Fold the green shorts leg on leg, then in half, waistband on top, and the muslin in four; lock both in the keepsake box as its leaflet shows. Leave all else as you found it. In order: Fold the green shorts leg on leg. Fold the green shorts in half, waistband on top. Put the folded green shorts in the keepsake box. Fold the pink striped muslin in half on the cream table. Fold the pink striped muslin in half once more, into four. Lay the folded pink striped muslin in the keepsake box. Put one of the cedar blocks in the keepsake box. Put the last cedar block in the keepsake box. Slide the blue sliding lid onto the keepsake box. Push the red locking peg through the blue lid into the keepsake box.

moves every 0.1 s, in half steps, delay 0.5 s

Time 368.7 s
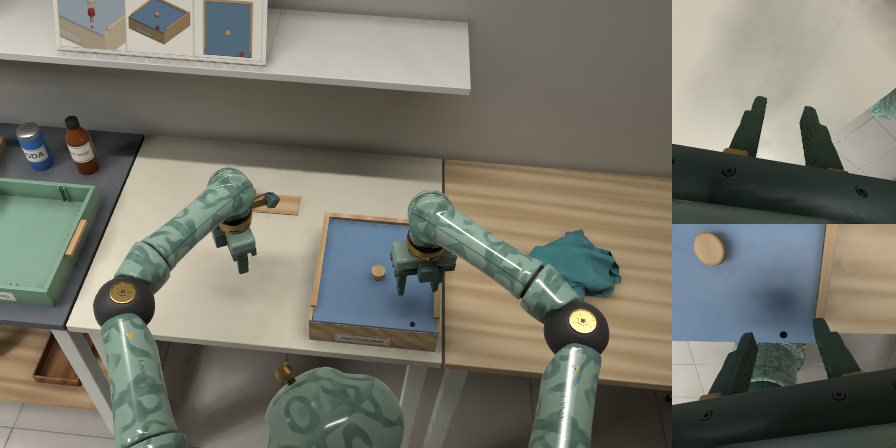C550 R538768435499600501599501514055e589717382 L451780460500600500540500408034e417723396

hold
R506498483504492501500
R514498468508484503500
R519498459513480504500
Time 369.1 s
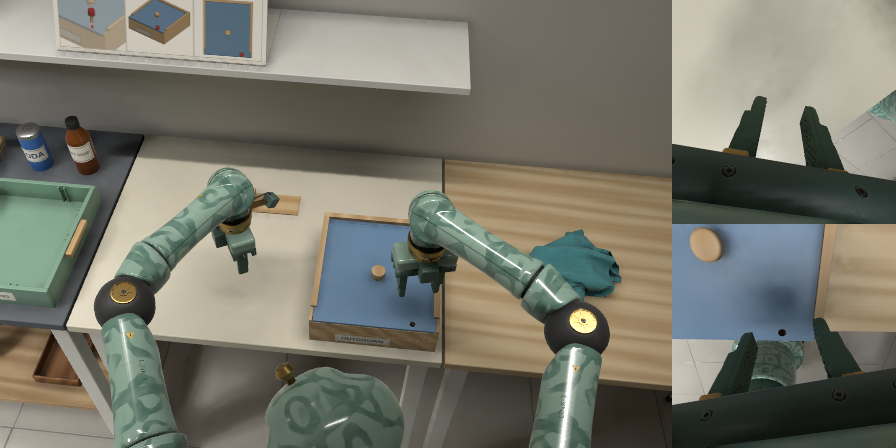C550 R538768434500600500599501514055e589717382 L451780460500600500540500408037e417723396

R518500455513478506500
R518500451511476507500
R521500449513474508503
R521498447513472508500
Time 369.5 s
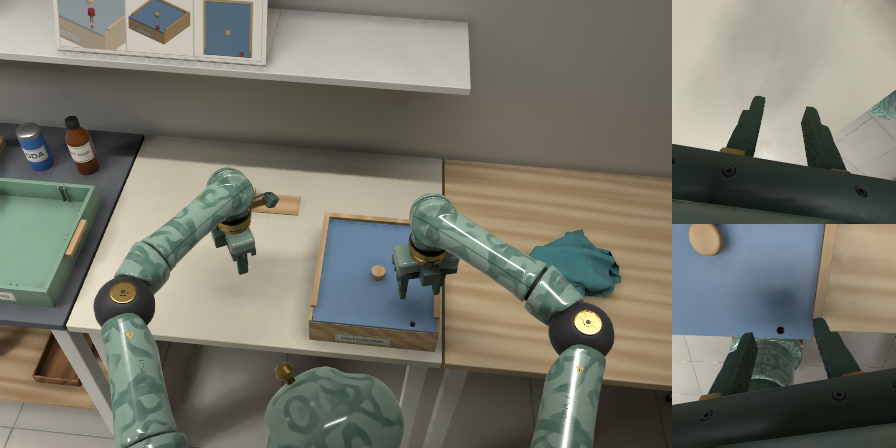C550 R539768432499600502598501518055e591717381 L451780460500600500540500408037e417723396

R523500443513472508500
R520500441515470508500
R520500441515470508500
R520500441513470510500
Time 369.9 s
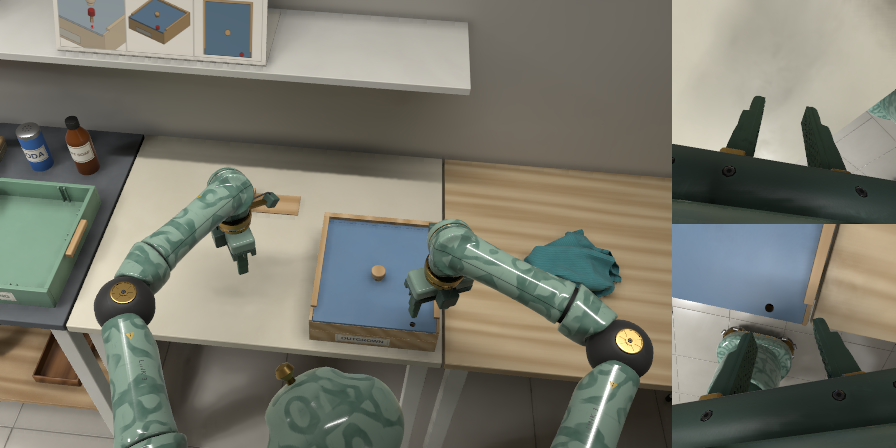C550 R543768423493599511594503535055e604719375 L451780460500600500540500408037e417723396

R522500439514470512500
R520502439514470512500
R518504439514470514500
R516506441512470515500
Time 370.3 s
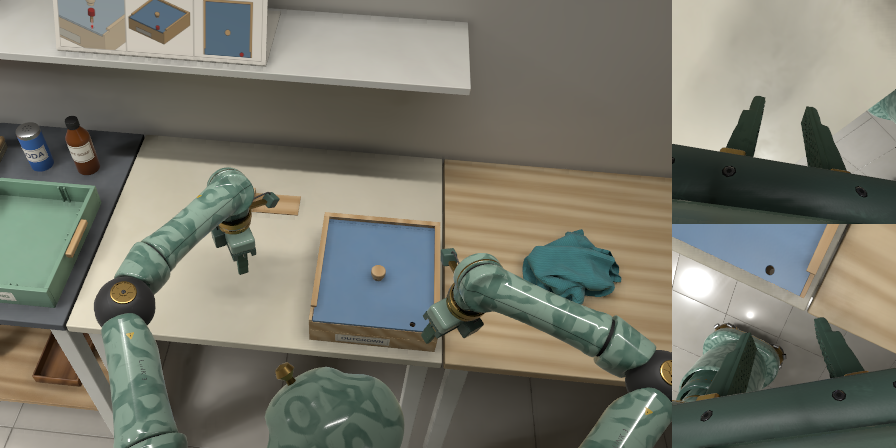C550 R548768411484597520584503554058e618724365 L451780460500600500540500408037e417723396

R517508443512472515500
R515508448510474513500
R515508448510474513500
R514508452510476513500
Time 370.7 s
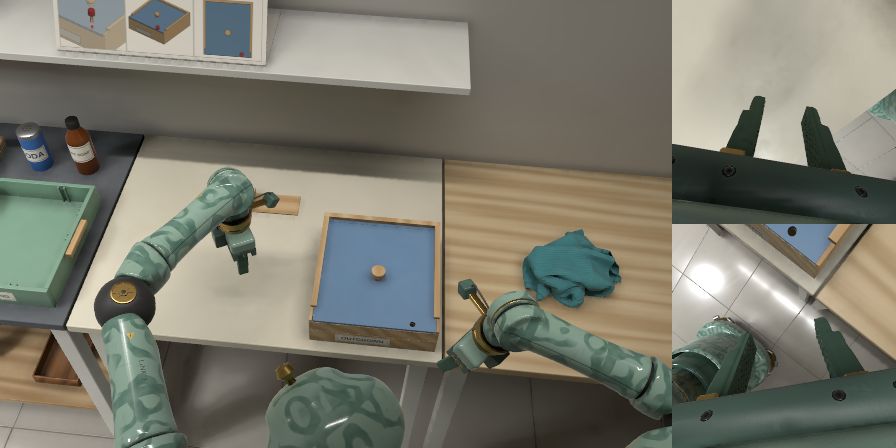C550 R553769399470592525570503571058e630730351 L451780460500600500540500408037e417723396

R514510454510478513503
R513508458509478511500
R509506464507482509500
R505504479505488505500
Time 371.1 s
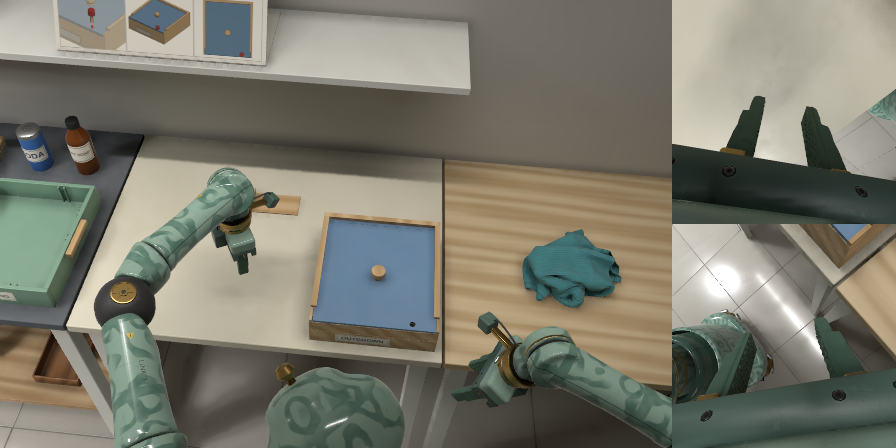C550 R556770387456586526554503584058e638735334 L451780460500600500540500408037e417723396

hold
hold
hold
hold
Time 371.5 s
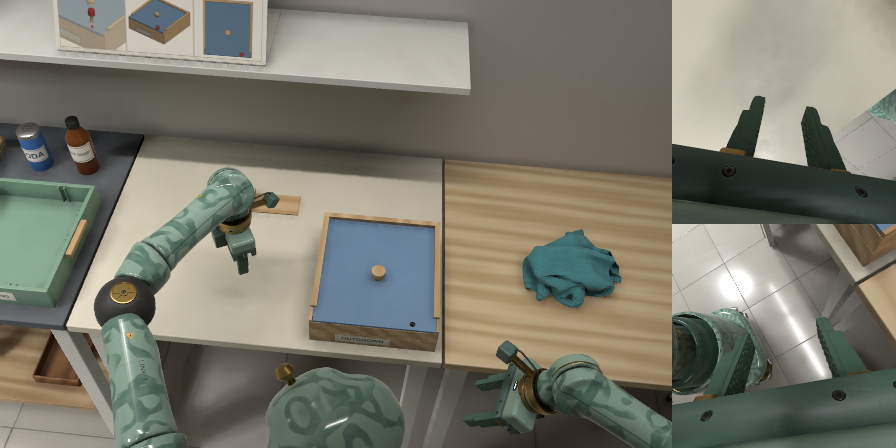C550 R559772378445580524540500592061e641734316 L451780460500600500540500408037e417723396

B501500500
B503500500
B506500500
B509500500
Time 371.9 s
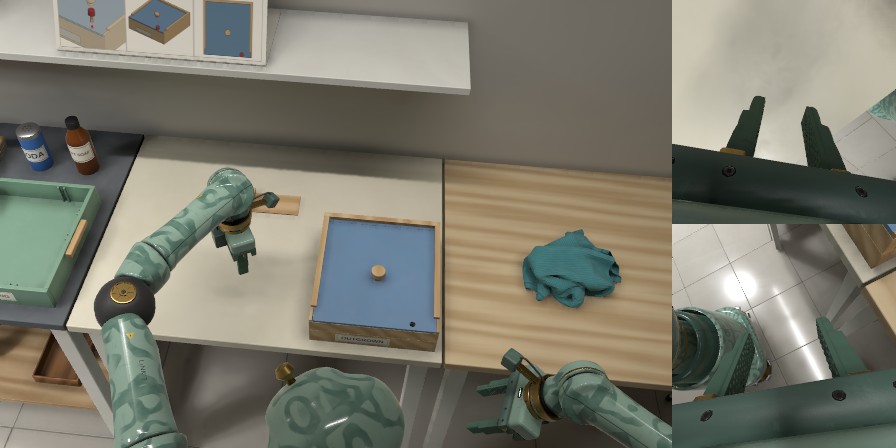C550 R559773376443579523537500593061e642733312 L451780460500600500540500408037e417723396

B511500500
B513500500
B515500500
B517501499
B518501499
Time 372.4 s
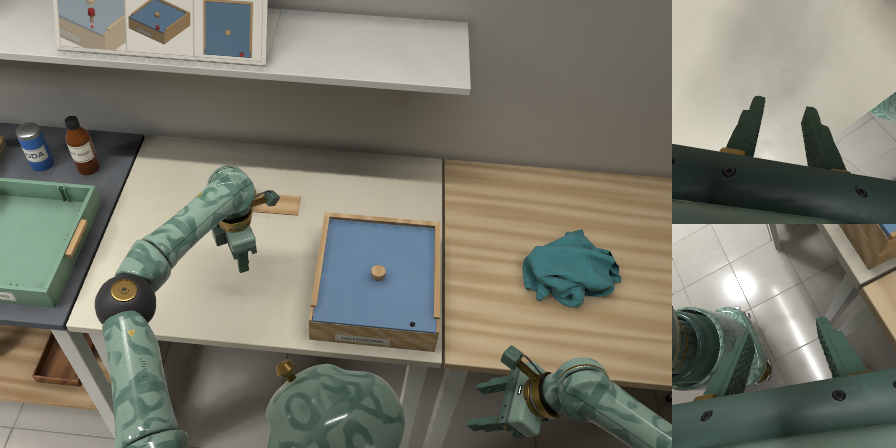C550 R560772378443579523537500593061e642733313 L451780461500600500540500408037e417723397

B520500500
B522500500
B523500499
B523500499
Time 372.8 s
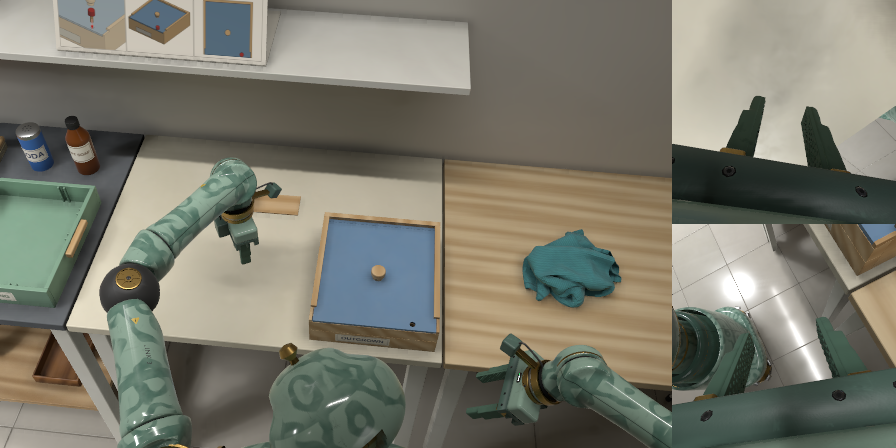C550 R560772384443579523537500593061e642733318 L452780467500600500540500408037e418723403

L500498498 B524500500
B525501500
B526501500
R500500500 B525500499
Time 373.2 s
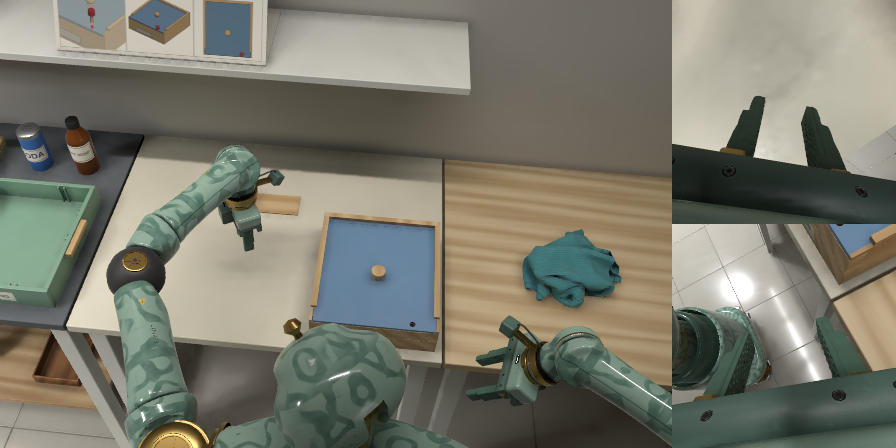C550 R561773393443579523537500593061e643733327 L453780476500600500539500408037e418723411

B525500499
B524501500
B523501500
B523500500
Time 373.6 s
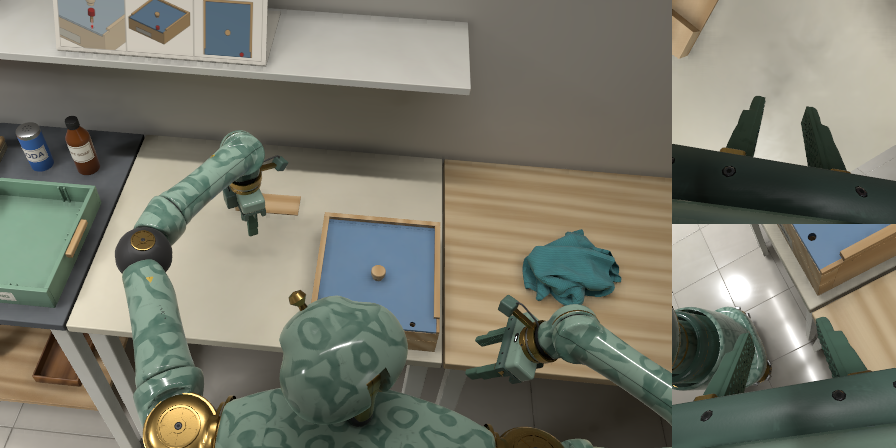C550 R562773403443579523537500593061e644733337 L454780486500600500539500408037e420723421

B522500499
B520500499
B518500500
B516500500
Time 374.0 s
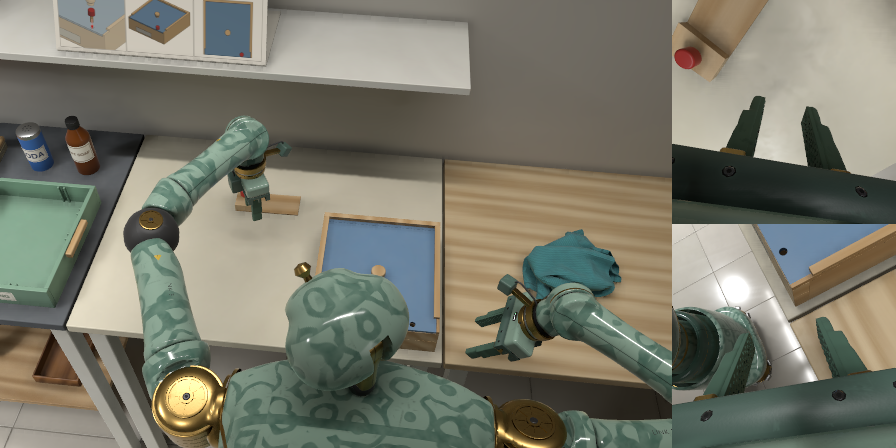C550 R564773413443579523537500593061e645733347 L455780497500600500539500408037e421723432

B514501500
B513501500
B511500500
B508500500
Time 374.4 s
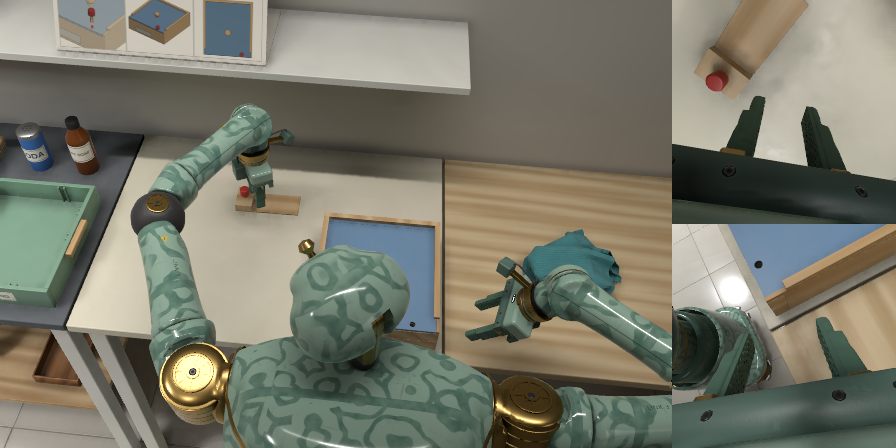C550 R565773422443579523537500593061e646733356 L456780506500600500539500408037e422723441

B505500500
B503500500
hold
hold
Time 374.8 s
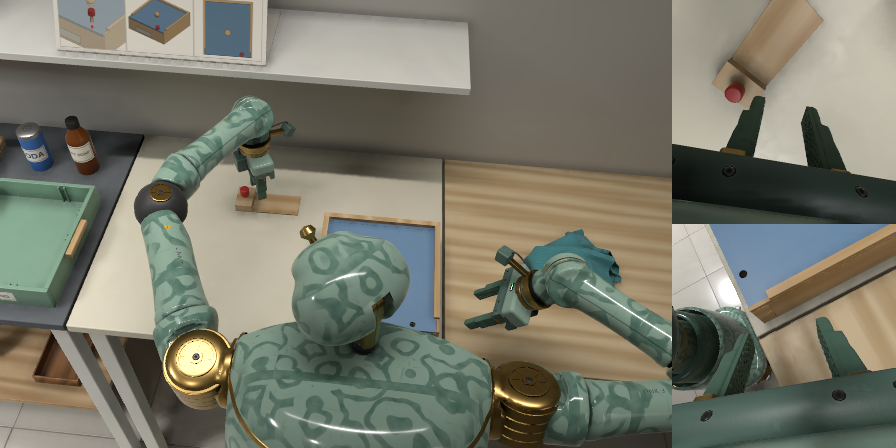C550 R565773428443579523537500593061e647733362 L457780512500600500539500408037e422723448

hold
L491504505500506500500
L482510515500512500500
L476514519500518500500
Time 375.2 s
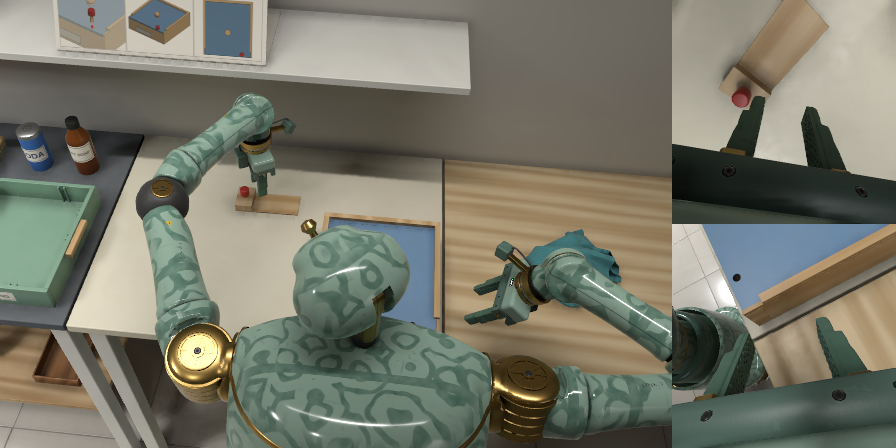C550 R565773430443579523537500593061e647733365 L457780514500600500539500408037e423723450

L475514522500520500500
L473516522500520500500
L473516522500520500500
L476514519500518500500
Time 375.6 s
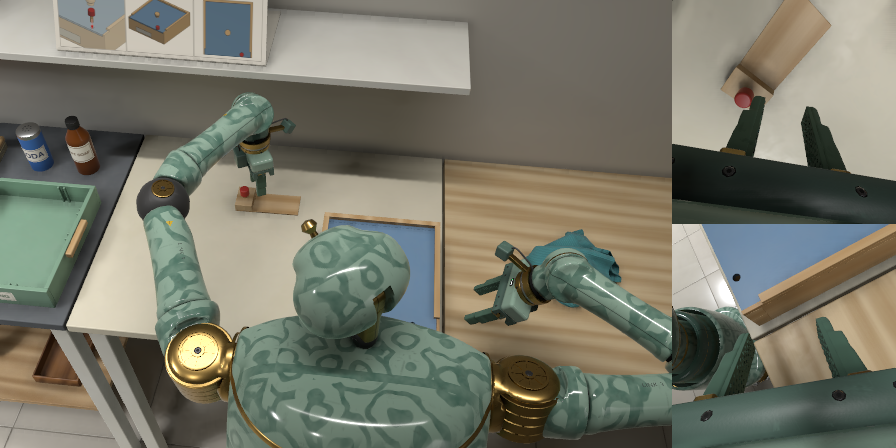C550 R565773430443579523537500593061e647733365 L456781515500600500537500407037e423724450

L480512517500514500500
L487506510500508502500
hold
hold
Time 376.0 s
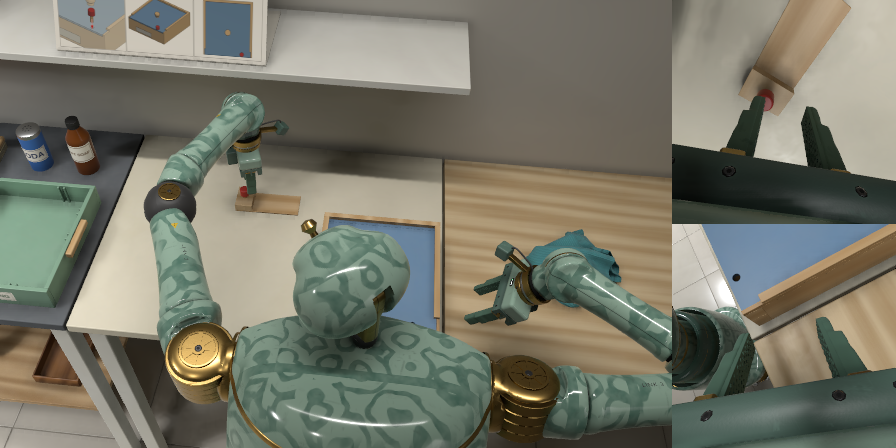C550 R565773430443579523537500593061e647733365 L450784519500600500523500403037e425727452

L500498498
hold
hold
L500506502
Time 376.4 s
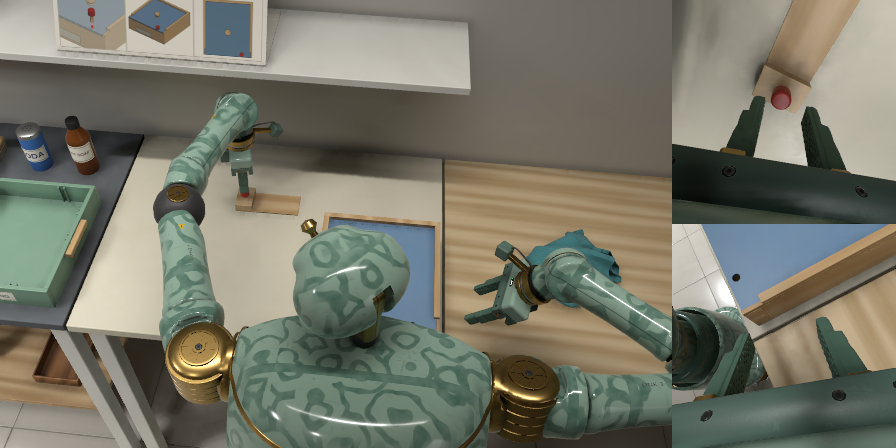C550 R565773430443579523537500593061e647733365 L447786522500600500514500401037e428730453

L501516504500500500497
L501524504
L500526502
L500526500
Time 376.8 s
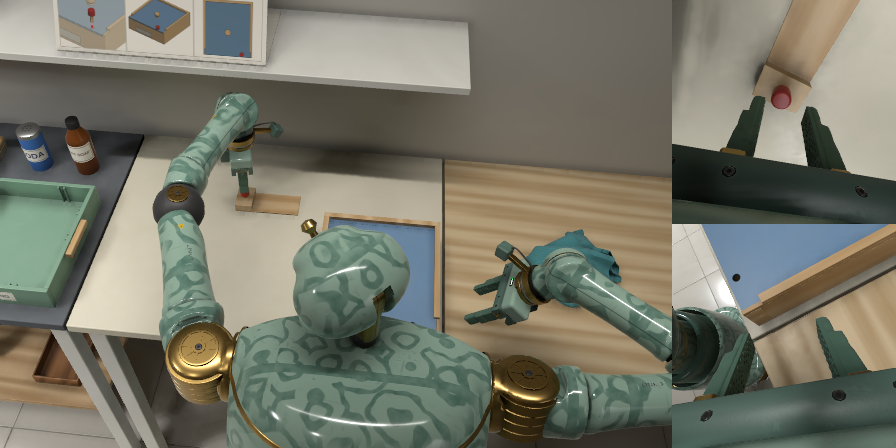C550 R565773430443579523537500593061e647733365 L447786522500600500515500401037e428730453

L500520498
L500512498
L500504500502500500497
L500498500502500498497
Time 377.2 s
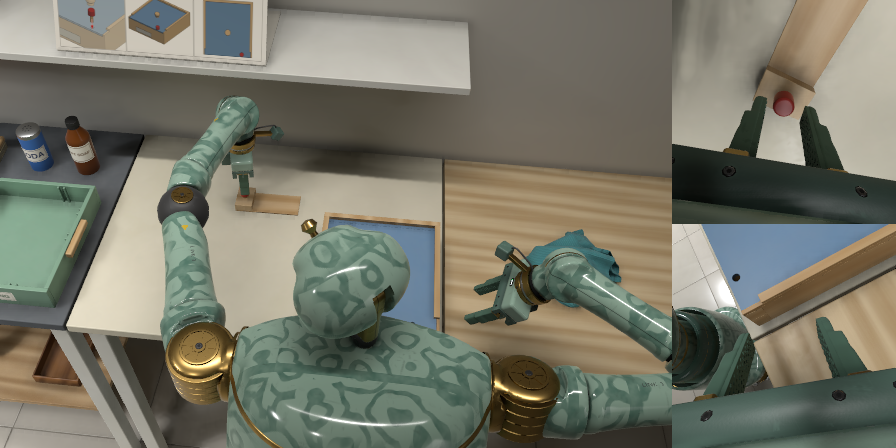C550 R565773430443579523537500593061e647733365 L447790523500600500515500401034e430732453

L500498498500500498493
hold
hold
L500498500500500502493
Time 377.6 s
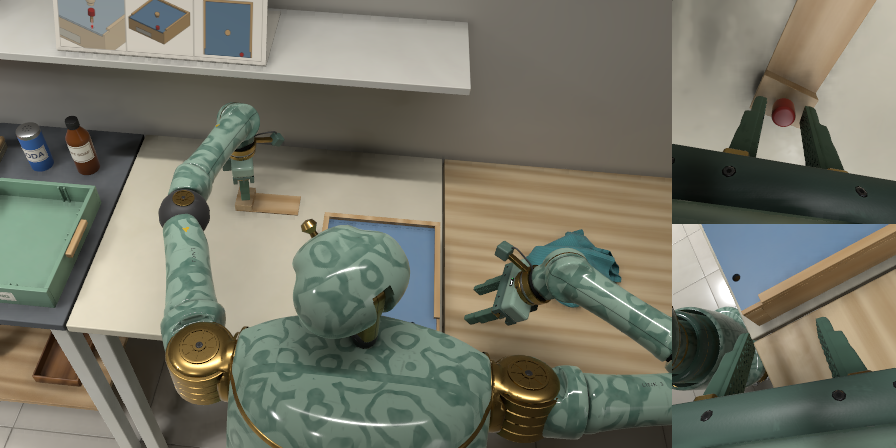C550 R565773430443579523537500593061e647733365 L447794523500600500515500401034e430734453

hold
hold
hold
L500498498500500498490
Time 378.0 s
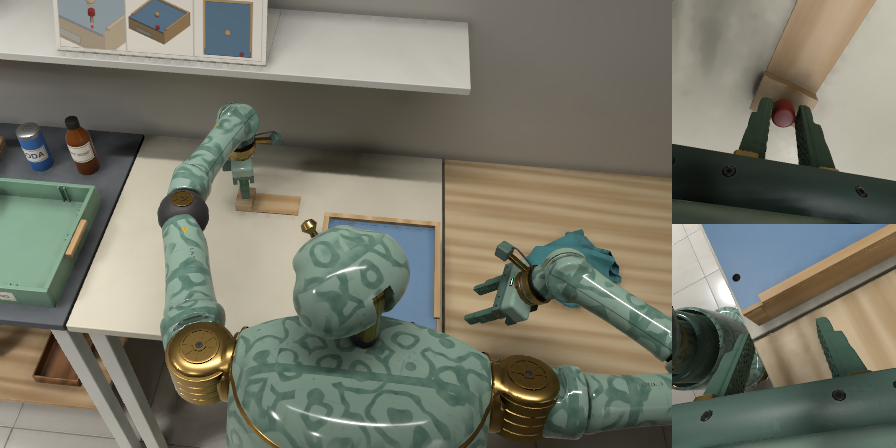C550 R565773430443579523537500593061e647733365 L447794523500600500514500401024e430734453

L500498498500500498490
L500500498500500500490
L500500500
hold
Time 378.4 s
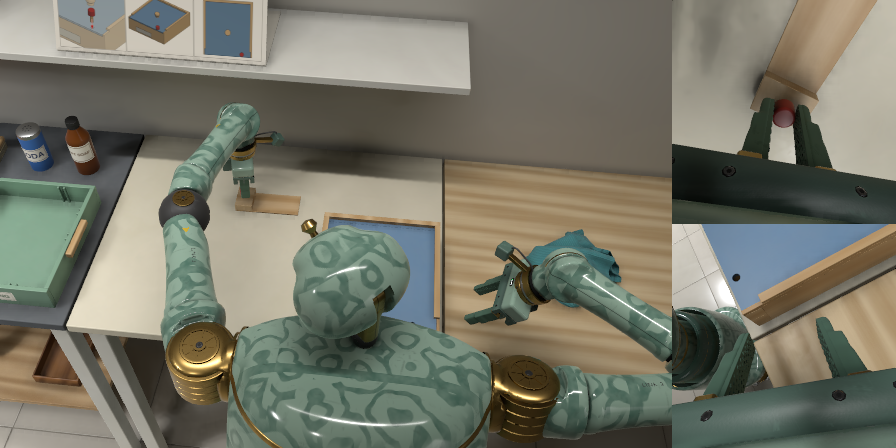C550 R565773430443579523537500593061e647733365 L447794523500600500514500401020e430734453

hold
hold
L500490498
L500480498
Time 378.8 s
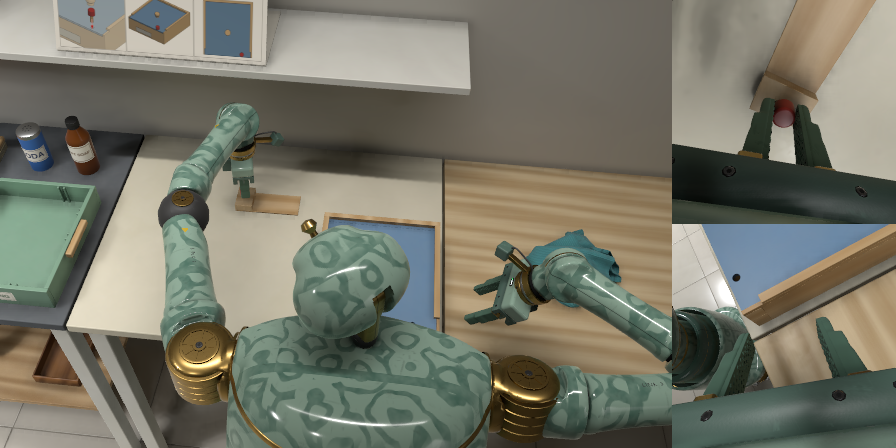C550 R565773430443579523537500593061e647733365 L447794523500600500514500401020e430734453

L500474500
L498474498
L500472498
L500470500
L500474500
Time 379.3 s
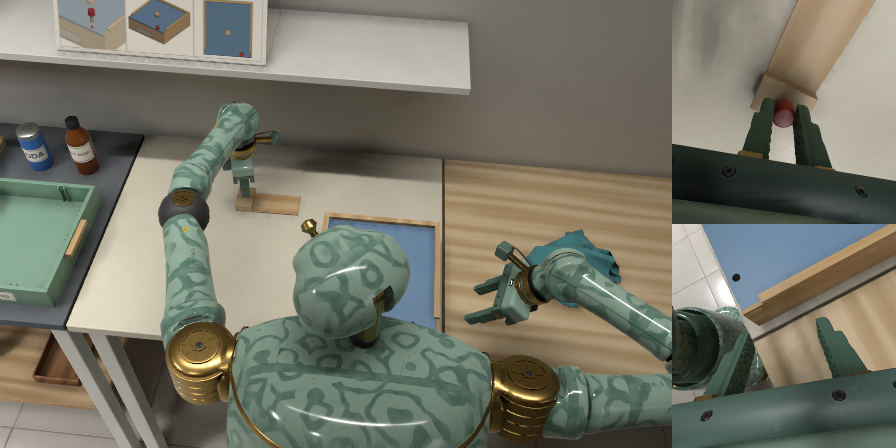C550 R565773430443579523537500593061e647733365 L447793523500600500514500401020e430734453

L500478498
L500486498
hold
hold
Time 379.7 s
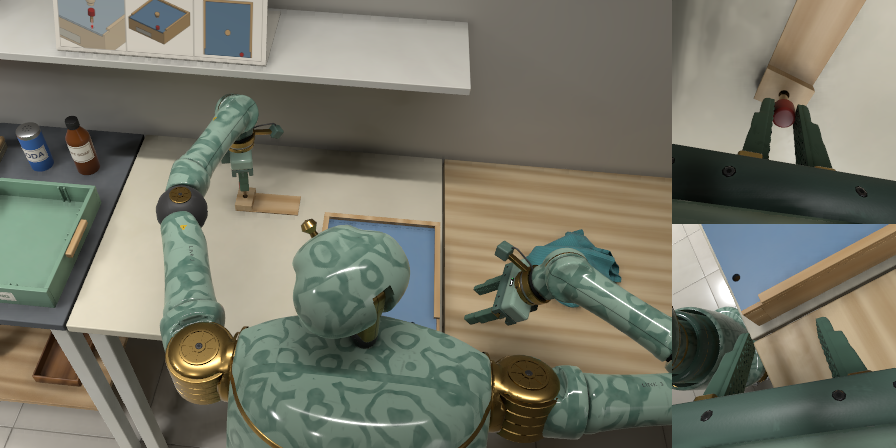C550 R565773430443579523537500593061e647733365 L447787523500600500514500401020e429732453

hold
R500498498500500500493 L508492481
R500498498500500500487 L517484461e449478482
L521480449
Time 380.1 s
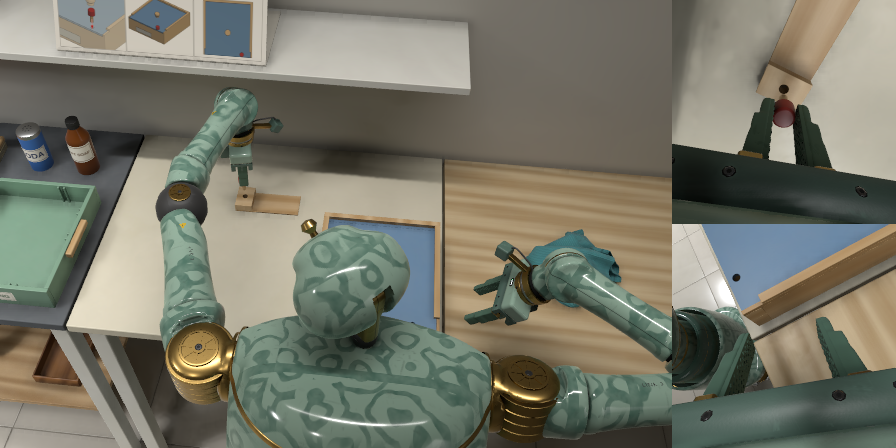C550 R565773430443579523537500593061e647733365 L447784523500600500514500401020e430730453

R500500500500500500494 L525480446
L527480444
R500500500500500500494 L529478442500500500500
L532478437
R500498498500500500494 L536478435
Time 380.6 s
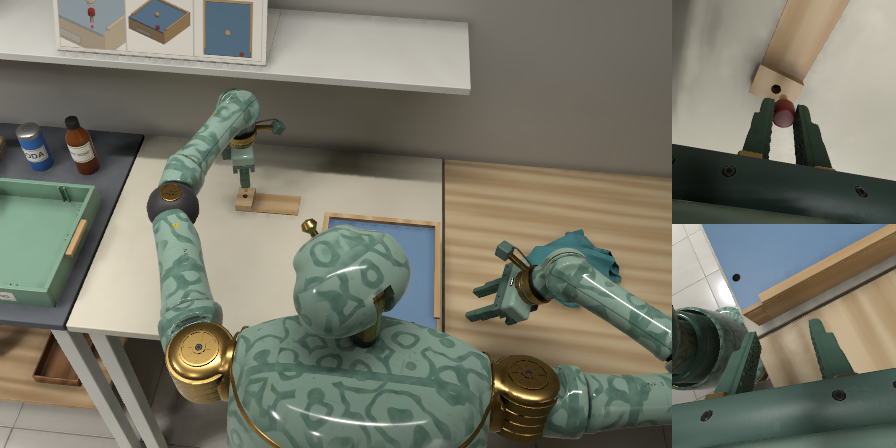C550 R565772430443579523537500593048e647733365 L449782520500600500514500401020e424728451

L538480433
R500500498500500500494 L537478429
L539478426
R500498498502500500494 L543478426
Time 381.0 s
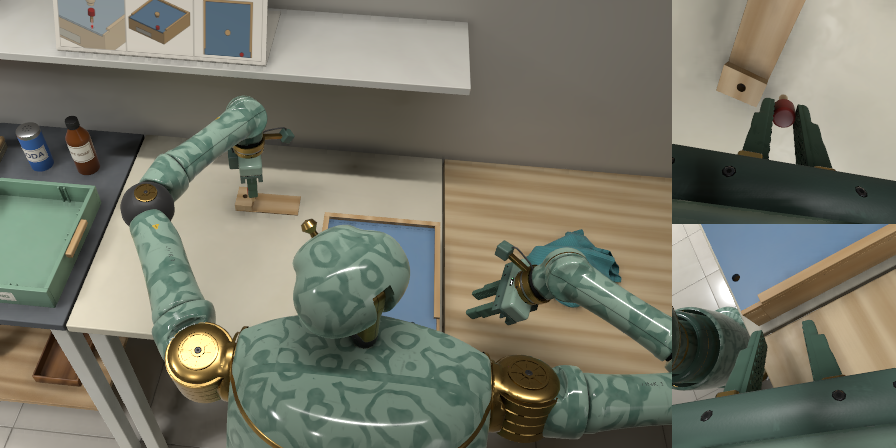C550 R565773430443579523537500593036e647734365 L454778508500600501514501401020e415723447

R500498500 L547478425
R500498500500500500497 L548478423500500498500
L550480421
L550484423e514468498
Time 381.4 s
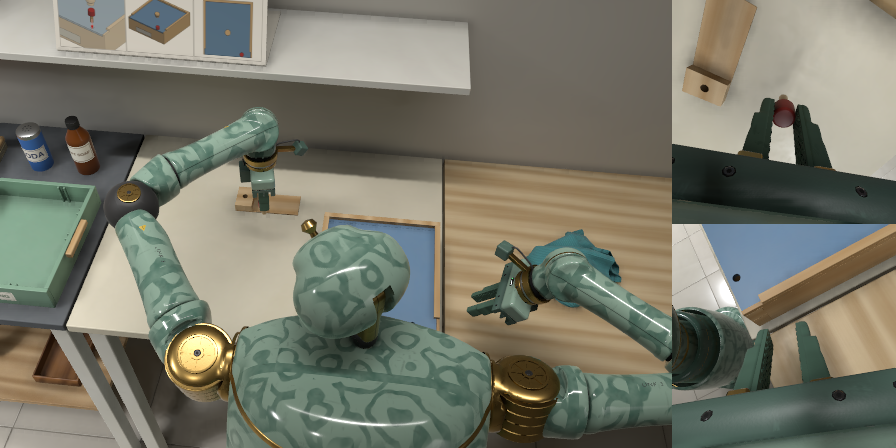C550 R565773430443579523537500593024e647734365 L462774494500600501514501401020e410719444

L555488426
L557492430
L561496429
L562498431
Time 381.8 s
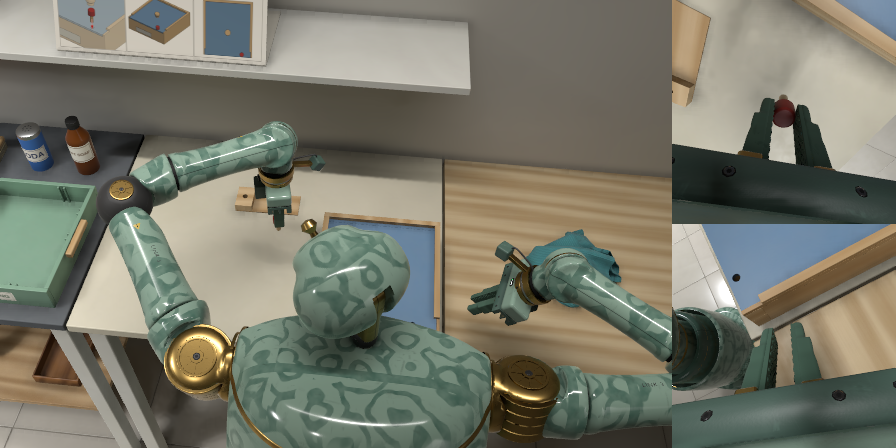C550 R565773430443579523537500593015e647733365 L472770478500600501514501401020e409714442

L564498433
L566500435
L569500439
L567498443500500498500
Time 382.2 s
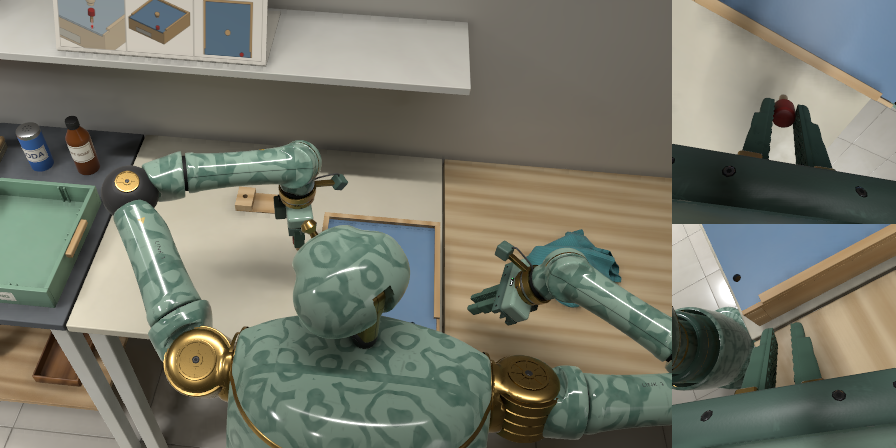C550 R565772430443579523537500593015e647733365 L483767463500600501514501401020e414708443

L567498445
L568500449
L567500455
L563498461
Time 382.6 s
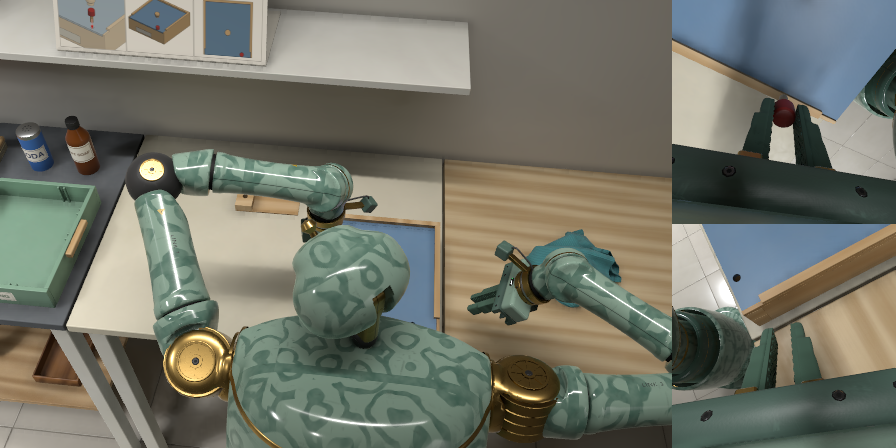C550 R565772430443579523537500593015e647733365 L496767449499600500514500401020e426703445

L562500466
L561504470
L559510474
L555516477
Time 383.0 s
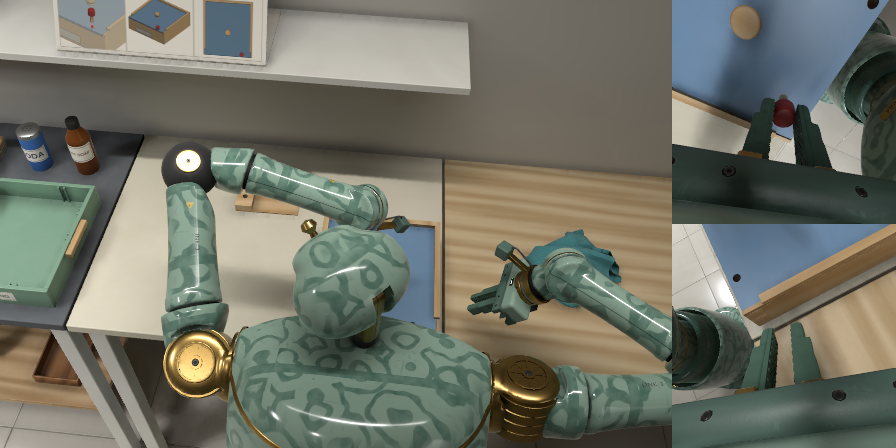C550 R565772430443579523537500593015e647733365 L511767438499600500514500401020e441698447

L552518479
L546518484
L529512490
hold
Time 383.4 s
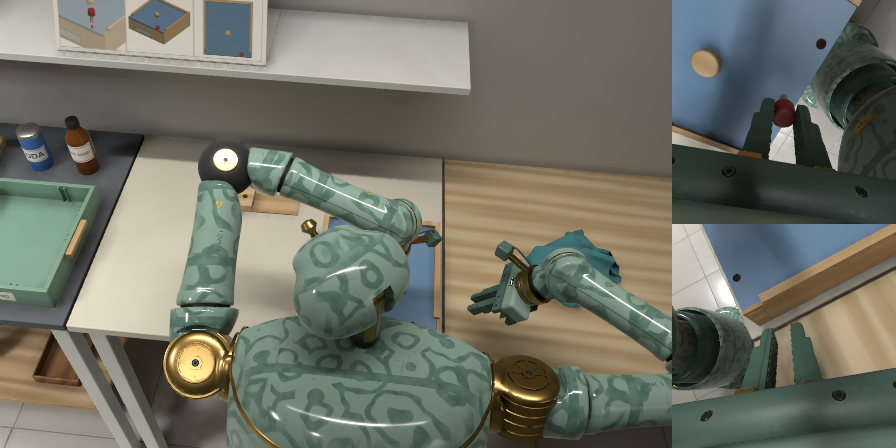C550 R565772430443579523537500593015e647733365 L524767430499600500515500401020e456697446

hold
hold
hold
hold
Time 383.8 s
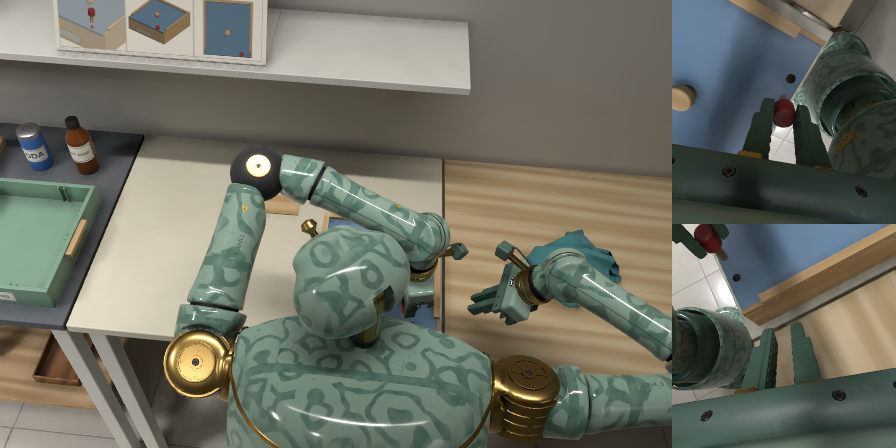C550 R565772430443579523537500593015e647733365 L535771426499600500515500401020e468699445

L502502500
L504508499
L506510499
L506510499
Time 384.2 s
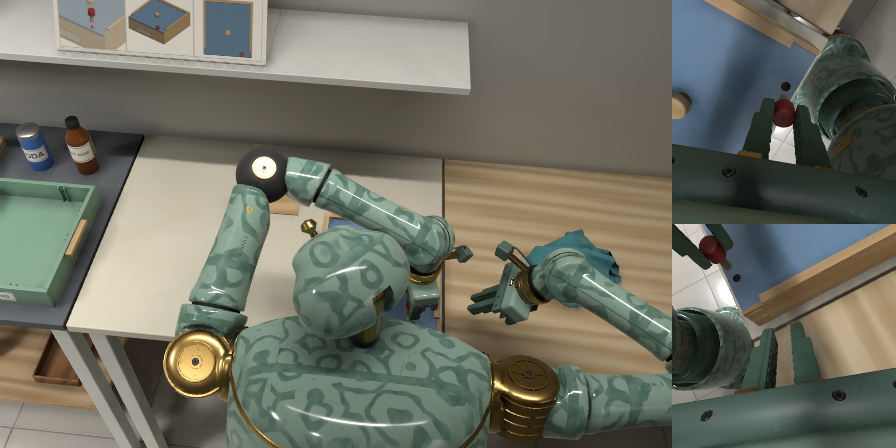C550 R565772430443579523537500593015e647733365 L536772426500600500515500401020e469699444

L504510499
L504510497
hold
hold
hold
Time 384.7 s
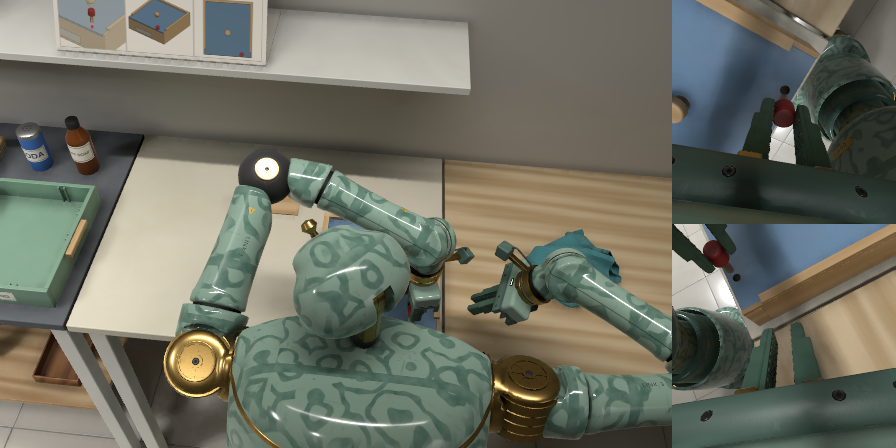C550 R565772430443579523537500593015e647733365 L537773426500600500515500401020e470700445

L498506500
L500512500
L500510498
hold
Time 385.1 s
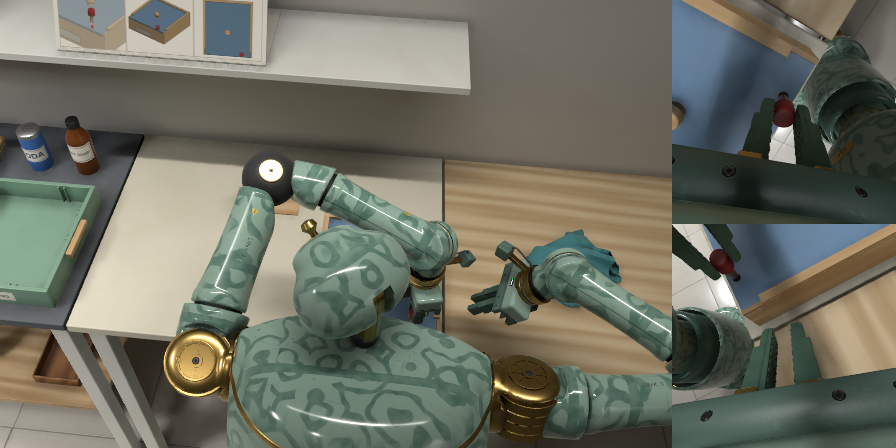C550 R565772430443579523537500593015e647733365 L538775426500600500515500401020e472701445

hold
hold
L498508500
L498514500
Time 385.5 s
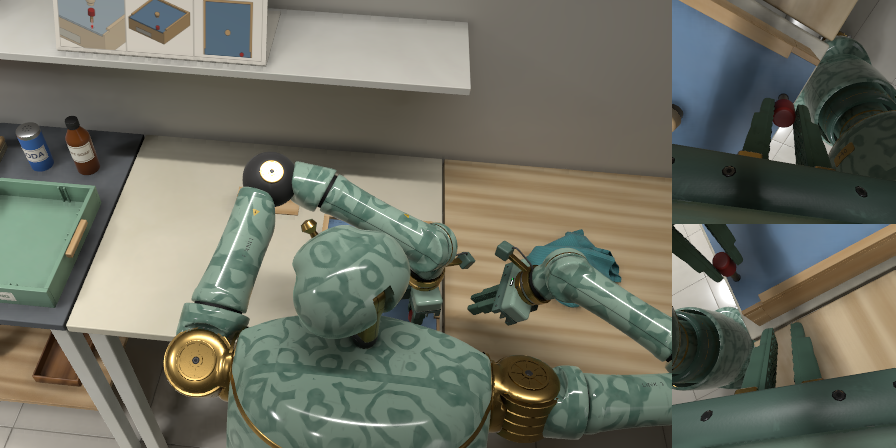C550 R565772430443579523537500593015e647733365 L538777426500600500515500401020e472702445

hold
hold
L500502500
hold
hold
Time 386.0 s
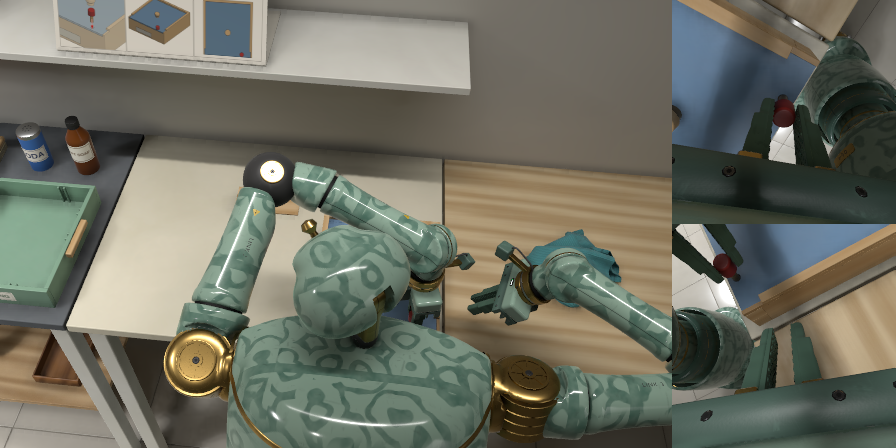C550 R565772430443579523537500593015e647733365 L538777426500600500515500401020e472703445

L500508498
L500514498
hold
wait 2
L500504500
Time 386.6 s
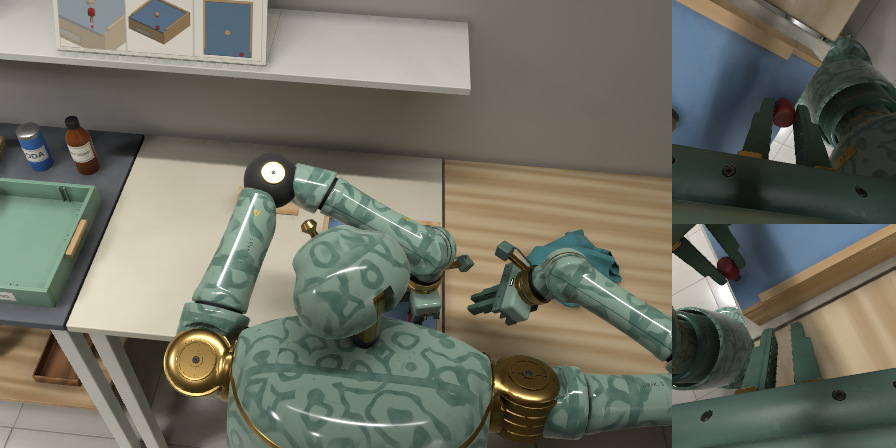C550 R565772430443579523537500593015e647733365 L538779426500600500515500401020e472703446

L500508500
hold
hold
hold
L500504498
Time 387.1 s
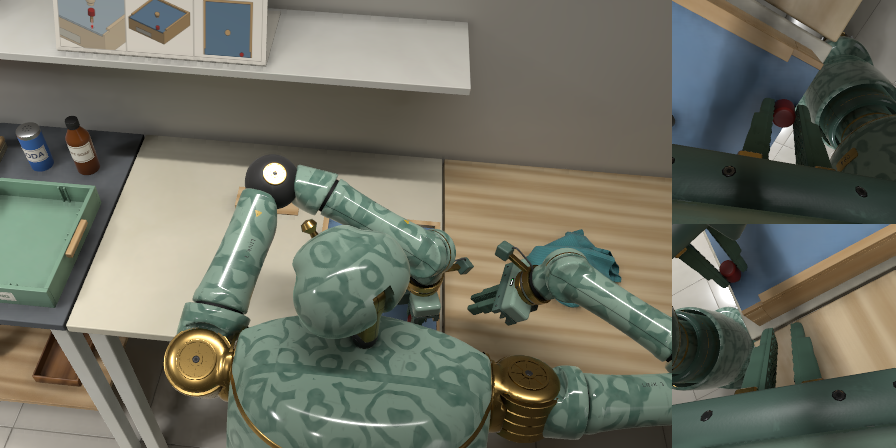C550 R565772430443579523537500593015e647733365 L538781426500600500515500401020e473704446

L500506498
L500506500
hold
hold
hold
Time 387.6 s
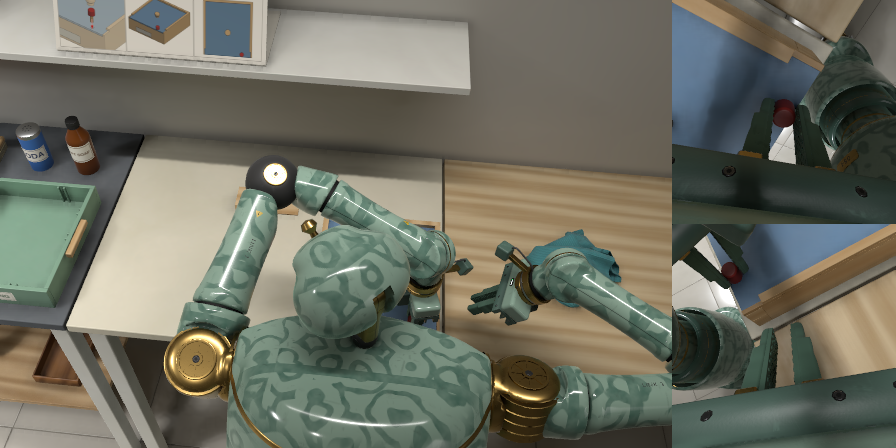C550 R565772430443579523537500593015e647733365 L538781426500600500515500401020e473705446

L500504500
L500506500
hold
hold
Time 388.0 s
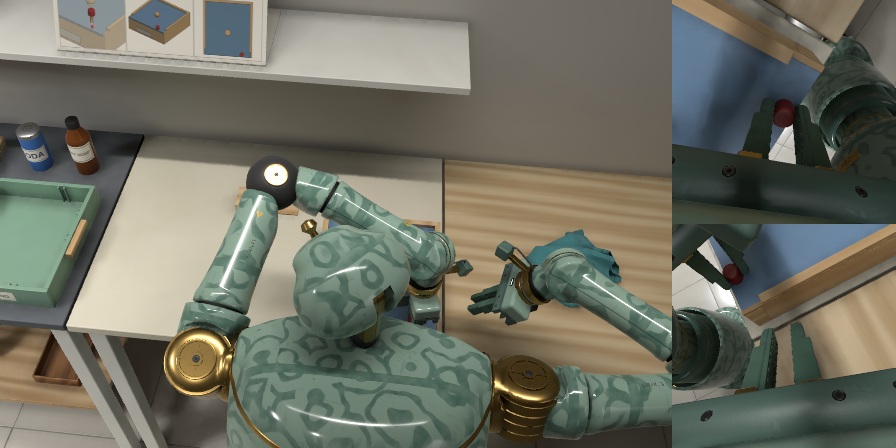C550 R565772430443579523537500593015e647733365 L538782426500600500515500401020e473705446

L498508500
hold
R500500500 L498510498
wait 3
L500504498
L500500498
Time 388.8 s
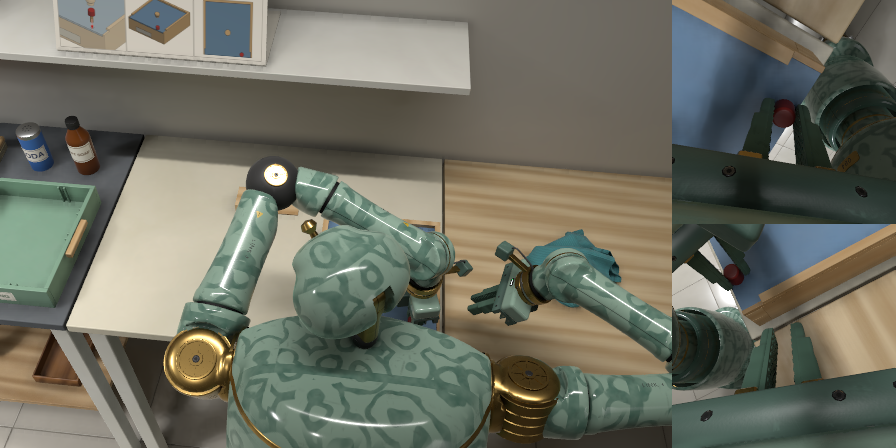C550 R565772430443579523537500593015e647733365 L538783426500600500515500401020e473706446

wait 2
L498496498
hold
L500496500
hold
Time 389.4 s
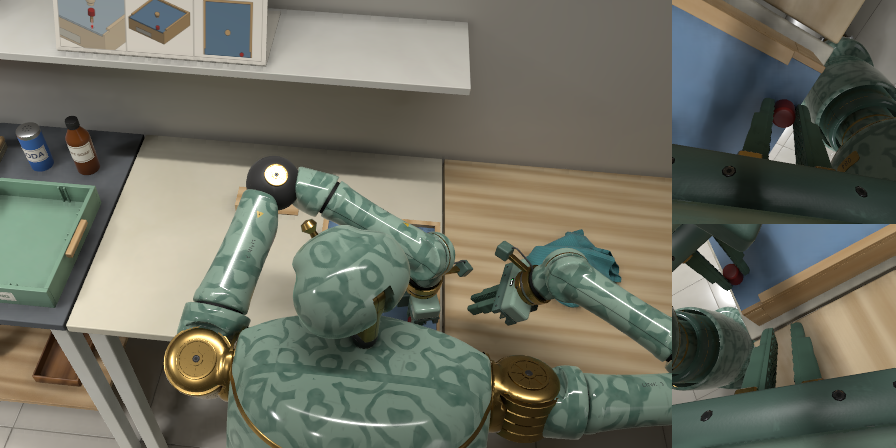C550 R565773430443579523537500593015e647734365 L538783426500600500515500401020e473706446

hold
hold
L500502500
L500506498
L500506498
